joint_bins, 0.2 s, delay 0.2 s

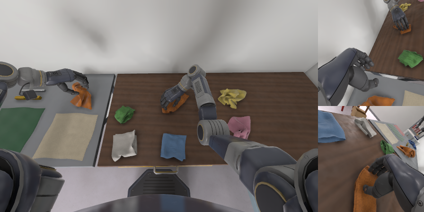R joints -4 45 2 43 40 -103 -108, 508 -63 830, -6 11 -99, -40 91 13, 40, tips 15 20 124, 21 74 125, 4 75 125, -13 75 121, -28 77 109. L joints 81 71 -81 79 113 -67 -63, 496 365 1000, 15 -19 -97, -61 76 -24, 36, tips 15 -21 124, 21 -72 125, 4 -72 125, -12 -72 122, -28 -74 109. Torso joints 623. Base. Head 0 57. Camera 103 2 1471, 54 0 -84, 0 -100 0

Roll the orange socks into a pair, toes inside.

128 128 128 128 128 128 128 105 128 128 128 128 128 128 128 128 128 128 128 128 128 128 128 128 128 128 128 128 128 128 94 128 128 128 128 128 128 128 128 128 128 128 128 128 128 128 128 128 128 128 128 128
